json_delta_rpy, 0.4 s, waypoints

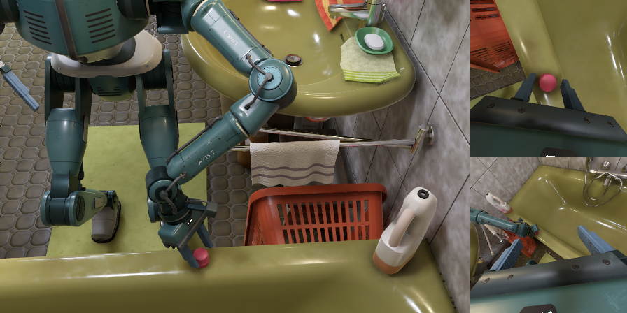R 424 -59 939, 46 60 -65, 72 -68 -13, 110. L 441 250 549, 21 33 -92, 84 -54 0, 50. Camera 1007 282 1444, -69 5 -72, 7 100 1

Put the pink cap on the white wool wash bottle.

{"left": {"position": {"x": -0.5, "y": -0.1, "z": -17.1}, "rotation": {"roll": 0.0, "pitch": 0.5, "yaw": -0.1}}}
